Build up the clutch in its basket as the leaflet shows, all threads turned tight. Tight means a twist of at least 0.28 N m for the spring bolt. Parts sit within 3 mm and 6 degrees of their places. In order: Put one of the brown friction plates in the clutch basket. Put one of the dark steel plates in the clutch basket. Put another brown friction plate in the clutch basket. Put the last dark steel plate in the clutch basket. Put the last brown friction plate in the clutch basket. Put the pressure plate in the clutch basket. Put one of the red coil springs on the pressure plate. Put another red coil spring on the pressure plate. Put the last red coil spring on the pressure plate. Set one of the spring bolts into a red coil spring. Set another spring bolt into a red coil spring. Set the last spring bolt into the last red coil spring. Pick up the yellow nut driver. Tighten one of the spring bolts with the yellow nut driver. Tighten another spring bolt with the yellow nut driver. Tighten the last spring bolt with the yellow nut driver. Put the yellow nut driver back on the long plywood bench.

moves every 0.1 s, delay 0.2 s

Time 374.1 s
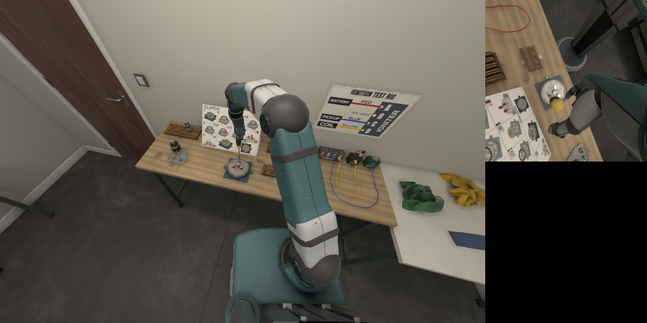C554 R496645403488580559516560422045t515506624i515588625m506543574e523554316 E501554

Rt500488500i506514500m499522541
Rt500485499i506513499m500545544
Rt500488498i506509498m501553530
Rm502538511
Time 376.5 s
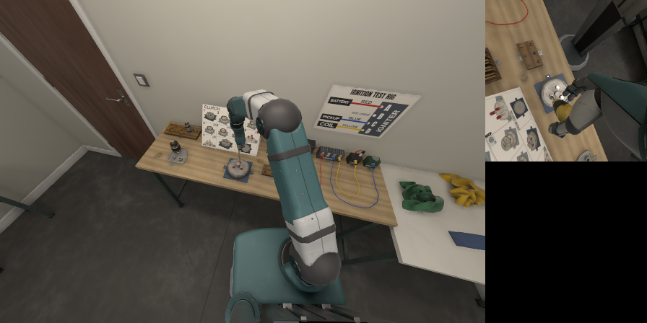C554 R496660403488580559516560422060t515509624i524584625m506584625e522560320 E501554

Rt500504500i500495500m500495500
Rt500504500i500495500m500495500
R500500500500501500500t500504500i500495500m500495500
Rt500504500i500495500m500495500
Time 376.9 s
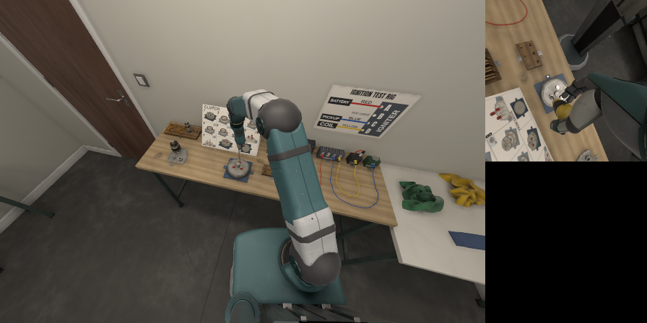C554 R496660403489580559515560422049t515514624i524578625m506578625e521560320 E501554

Rt500504500i500495500m500495500
Rt500499500i500495500m500499500
R500500500500501500500i500495500
R500500500500502500500i500495500m500500499
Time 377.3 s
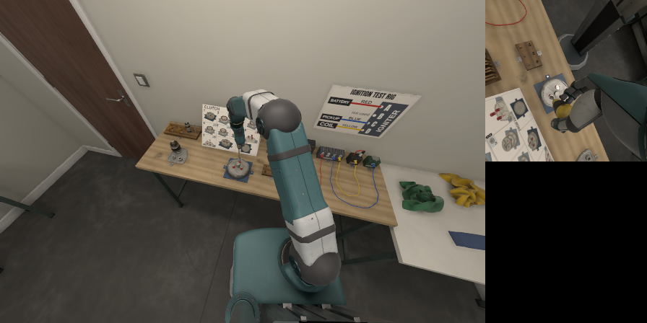C554 R496660403489580559514560421043t515516625i524572625m506575626e521560320 E501554

R499500500500508500500i500497500
R498501500500516500500t500508499i500498499m500496499
R497501500500526500500t500514499i499496499m500493499
R497501500500535500500t501517497i499494498m500491498
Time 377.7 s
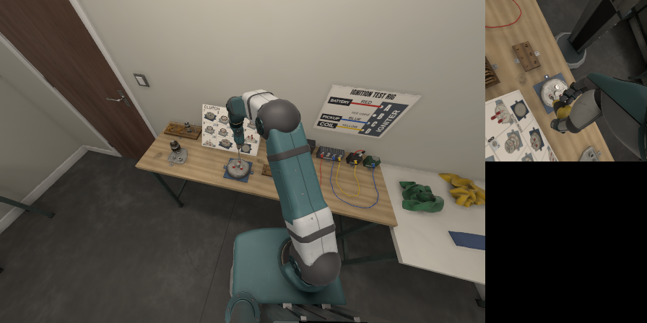C554 R496660403497580560504560420039t515516624i524567625m506574625e521561321 E501554

R496501501500542500500
R495501503500548500500t501514497i500495499m500488497
R496501505501551500500
R497501506501552500500t500512498
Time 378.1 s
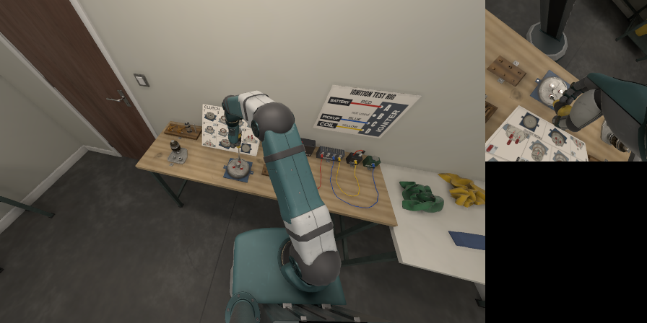C554 R495660403532580550458560431033t516521624i523565624m506574625e518565323 E501554

R498501506501553500500m500489498
R499501507501554500500
R500502507501554500500
R502502507500555500500m500488497
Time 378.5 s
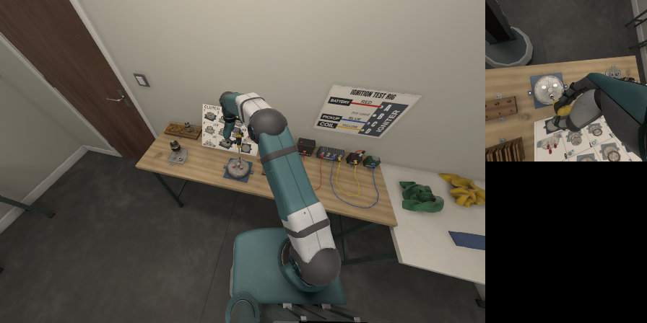C554 R495660404559580513422560481034t516521624i524564625m506574625e517572328 E501554

R504501506500555500500
R505501506500555500500
R506501504500556500500
R507501503499556500500
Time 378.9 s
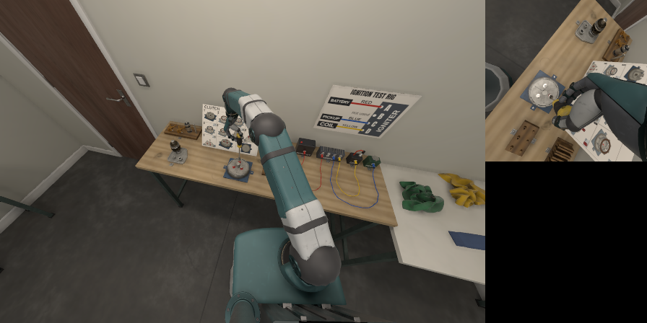C554 R495660405550580467433560544033t516521624i524564625m506574625e519578331 E501554

R508501502499555500500
R508501501499555500500
R508501499499556500500
R507501498499555500500
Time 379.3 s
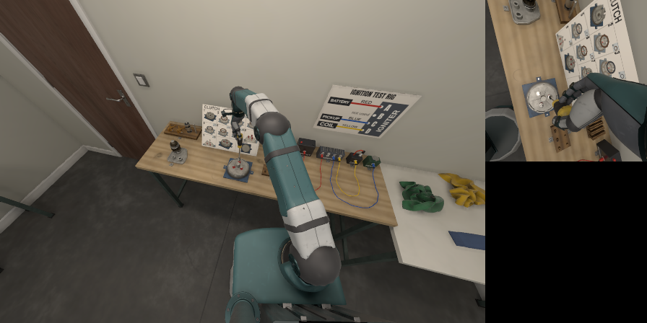C554 R496660405509580441487559579033t515521624i524564624m506574625e523576332 E501554

R506501497499554500500
R505501496499553500500
R505501495499553500500
R504501495499553500500
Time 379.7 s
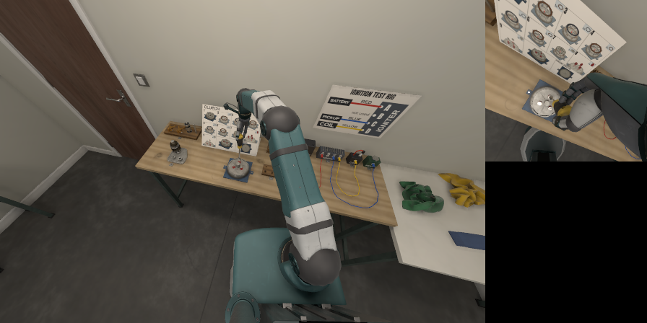C554 R497660405463580453548560564033t515521624i524564624m506574625e526569329 E501554

R502501494499552500500
R500501494499551500500
R499501494499550500500
R498501495499550500500
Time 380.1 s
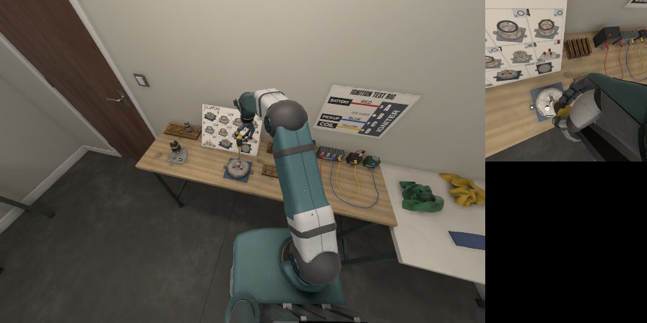C554 R497660404440580492579560511033t515521624i524564624m506574625e527562324 E501554

R497501495500549500500m500488496
R497501496500548500500
R496501497500544500500
R496501498500538500500
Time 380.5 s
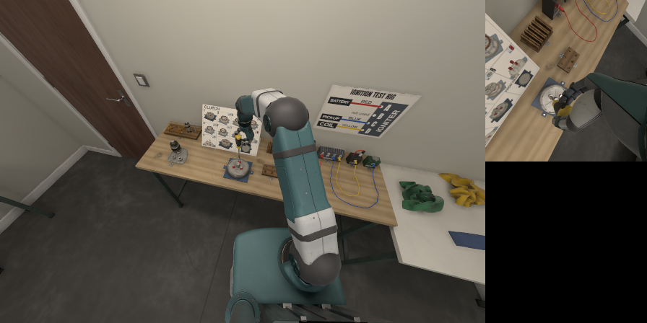C554 R497660404450580534566560455033t515521624i524563624m507574625e525559321 E501554

R496501499500529500500
R497501500501521500500
R498500501501511500500
hold
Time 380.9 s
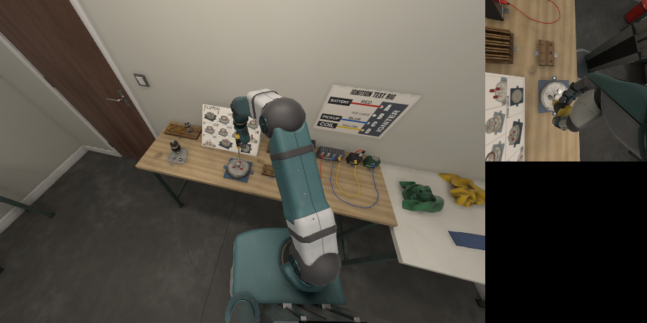C554 R497660403471580552539560430033t515521624i524563624m507573625e523559320 E501554

Rt501511498i499499500m499489497
Rt501509499m499490497
Rt501507499m500492498
Rt500503500i500499500m500497500
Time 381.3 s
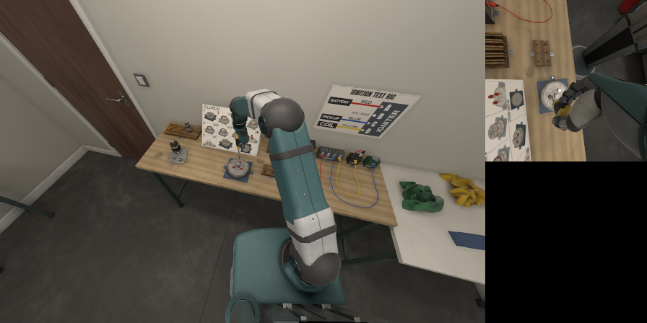C554 R497660403472581552537559429033t516521624i523564625m506573625e523559321 E501554

Rt500499500i501501500m501501500
Rt500497500i501503500m501503500
Rt500496500i500505500m500506500
Rt499484500i501521501m500517500
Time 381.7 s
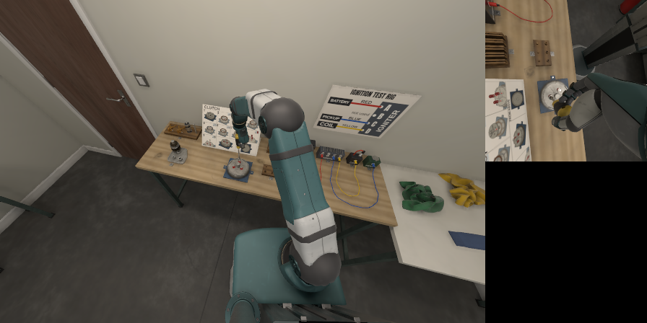C554 R497660403472580553537560429037t516518624i524565625m507575625e523559320 E501554

R500500500500498500500t499488500i500520500m500512500
R501500500500492500500t500493500m500506500
R502500501500484500500i499505500
R503499502500475500500
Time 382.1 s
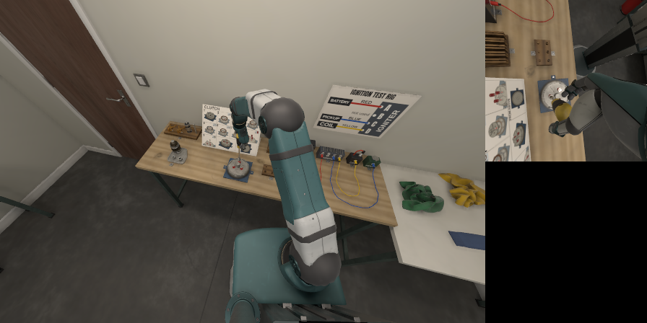C554 R496660403469580551541560431066t515506624i524586625m507588625e523559320 E501554

R503499503500466500500
R503500504500459500500
R503500504500454500500
R502500505500451500500
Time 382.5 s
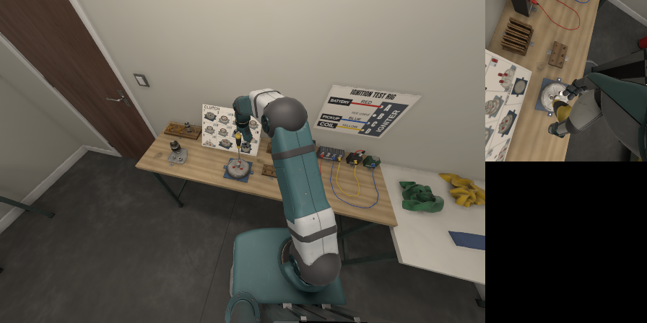C554 R497660404449580531568560458067t515506624i524587626m507588626e525560322 E501554

R501500506501450500500
R500500506500449500500
R499499505500449500500
R497500505500448500500
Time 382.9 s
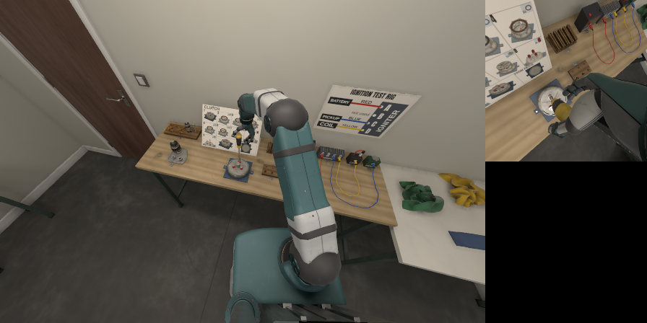C554 R497660405441580488578560515067t515506624i524587626m507588626e527563325 E501554

R496500505501448500500
R496500504500447500500
R495500502500447500500
R494500501500446500500
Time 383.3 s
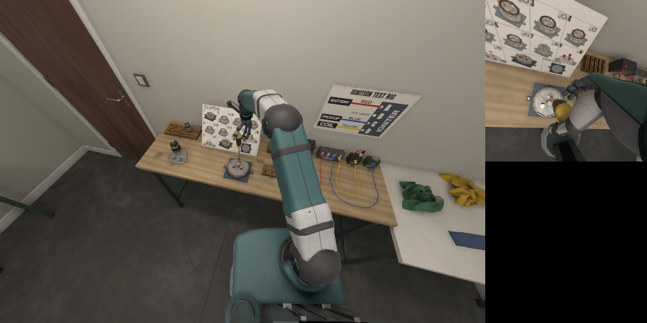C554 R497660405466580450545560566067t515506624i524587626m507588626e526570329 E501554

R494500500500445500500
R494500500500445500500
R494500499500445500500
R495500497500445500500
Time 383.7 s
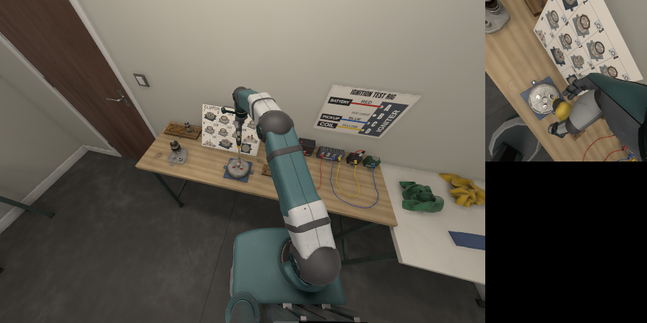C554 R496660405513580441483560578067t515506624i524587626m507588626e522577332 E501554

R496500496500444500500
R497500495500444500500
R497500494500445500500
R499499494500445500500
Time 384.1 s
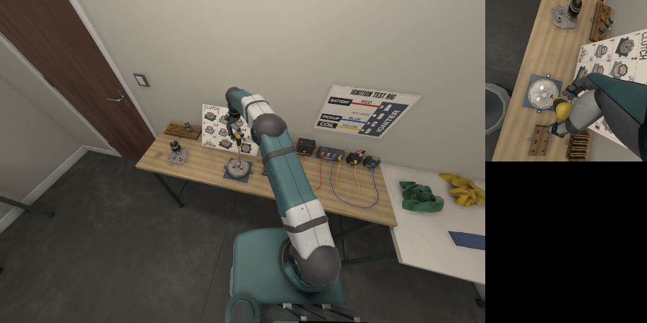C554 R495660405552580470431560540067t515506624i524587626m507588626e519578331 E501554

R500500493500445500500
R501500494500446500500
R502500495500447500500
R503500495500447500500
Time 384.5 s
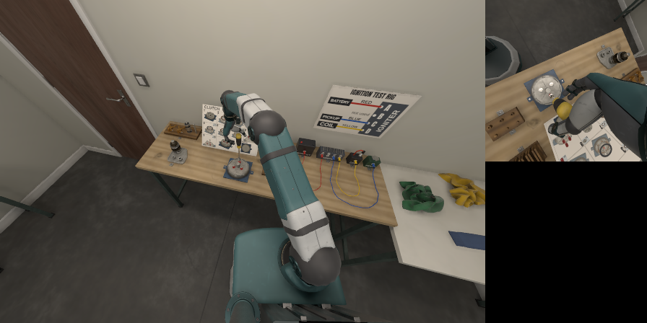C554 R495660404558580518424560477067t515506624i524587626m507588626e517571327 E501554

R504499495500447500500
R505499496499448500500
R506500498499450500500
R505500499500455500500
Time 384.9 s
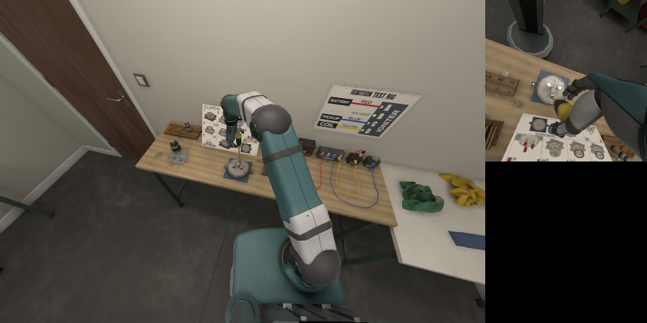C554 R496660403528580553463560429067t515506624i524587626m507588626e519564323 E501554

R504500500500461500500
R504499500500470500500
R503500500500478500500
R501500500500488500500
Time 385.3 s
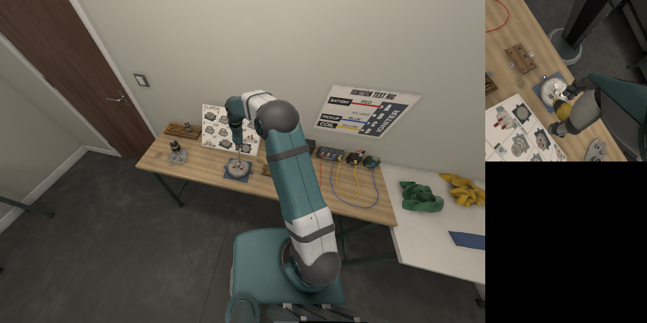C554 R496660403494580560508560421067t515506624i524587626m507588626e521560321 E501554

hold
hold
Rt500505500i500496500m500495500
R500500500500501500500
Rt500505500i500496500m500495500
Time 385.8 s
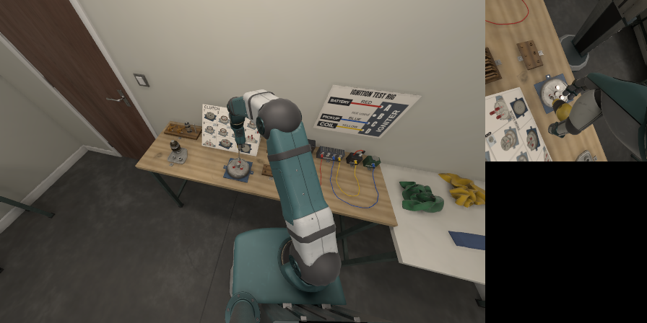C554 R496660403488580559516560422066t515506624i524587626m507588626e522560320 E501554

R500500500500501500500t500504500i500496500m500495500
Rt500504500i500495500m500495500
Rt500504500i500496500m500494500
R500500500500501500500t500504500i500495500m500494500
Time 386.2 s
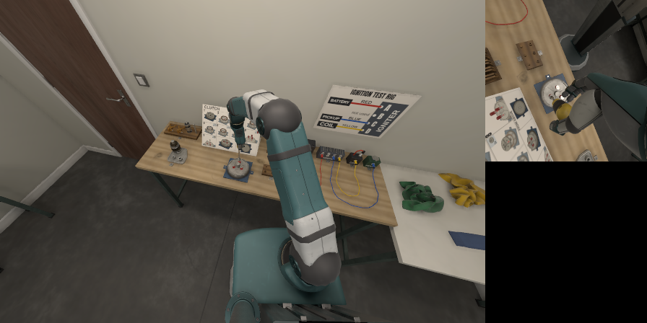C554 R496660403489580559515560422054t516512624i524581626m507581626e522560320 E501554

Rt500504500i500495500m500494500
Rt500504500i500494500m500494500
Rt499504500i500494500m500494500
R500500500500501500500t499499500i500494500m500499500
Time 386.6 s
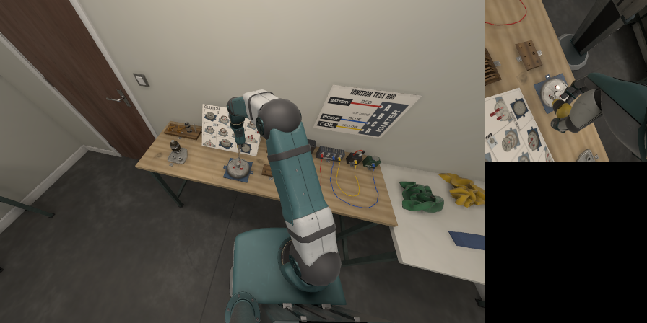C554 R496660403489580559514560421042t516517624i524575626m507573626e521560320 E501554

R500500500500502500500i500494500
R499500500500508500500i500494500m500500499
R498500500500516500500t501508499i500498499m500495498
R497500500500526500500t501514498i499497498m500493498
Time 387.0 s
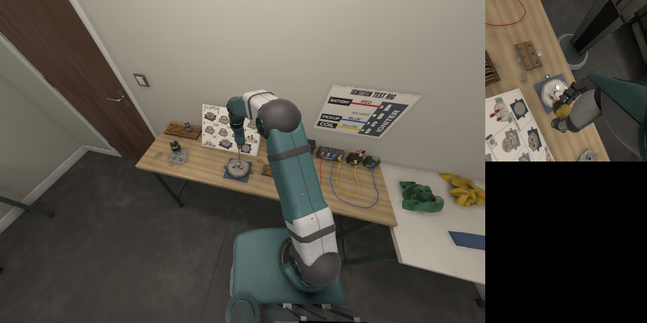C554 R496660403491580559512560421040t515516625i524569626m507572626e521560321 E501554

R496500501500535500500
R496501502501542500500i499495499m499493498
R496501503501548500500t501512498i499494499m499491498
R496501504501551500500t501514498i499493499m500490498
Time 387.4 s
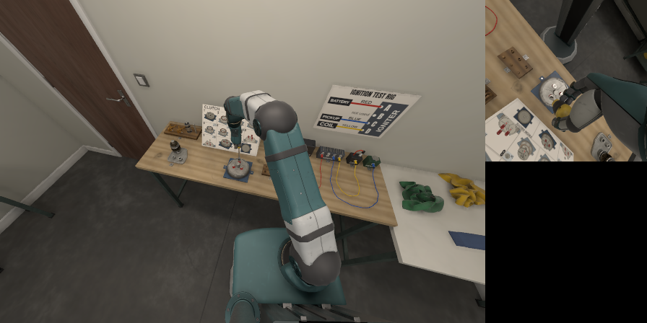C554 R496660403517580557478560423037t515519624i524569625m507572625e519563323 E501554

R496501505501552500500t502516497m500489497
R497501506501553500500
R499501507501553500500i499493498
R501501507501554500500t501515497
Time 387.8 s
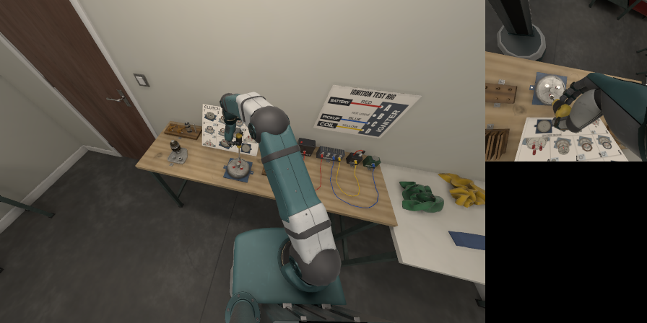C554 R495660404552580530431560459036t515519624i524568625m506572625e517571327 E501554

R502501506500555500500
R504501506500555500500
R505501506500555500500
R506501504500556500500
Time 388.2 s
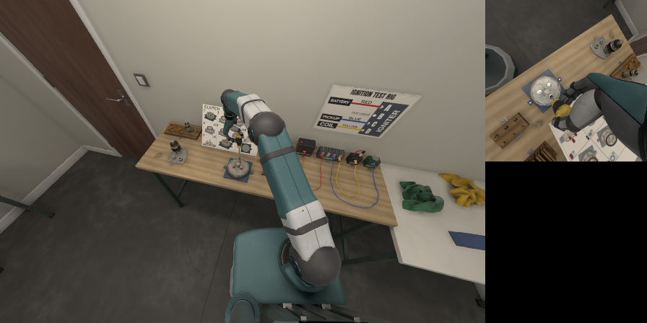C554 R495660404558580483423560522036t516519624i524568625m506572625e518577331 E501554

R507501503499556500500
R508501502499555500500
R508501501499555500500
R508501499499555500500
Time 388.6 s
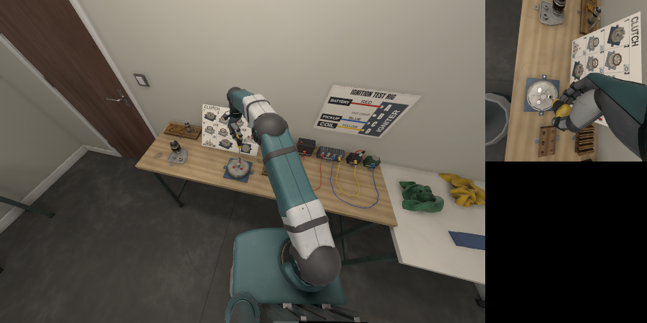C554 R495660405527580447464560572036t515519624i524568625m506572625e522578332 E501554

R507501498499555500500
R507501497498555500500
R506501495498554500500
R505501494499553500500
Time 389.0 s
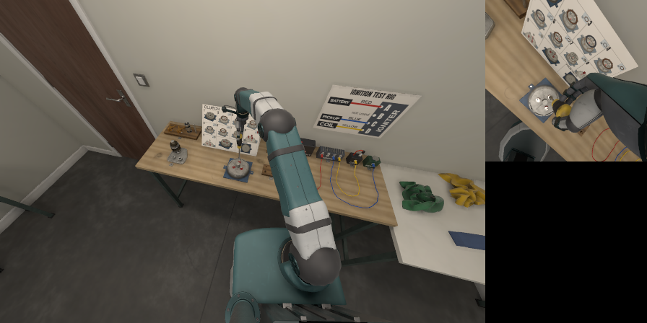C554 R496660405479580445528559576035t515520624i524568625m506572625e525571330 E501554

R503501494499552500500
R502501494499552500500
R501501494499551500500
R500500493499550500500
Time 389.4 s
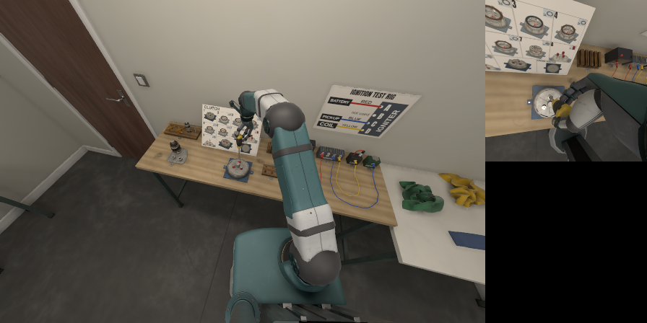C554 R497660405445580476573560533036t515520624i524568625m506572625e527564326 E501554

R498500493499550500500
R497501495500550500500
R496501496500548500500
R496500496500543500500
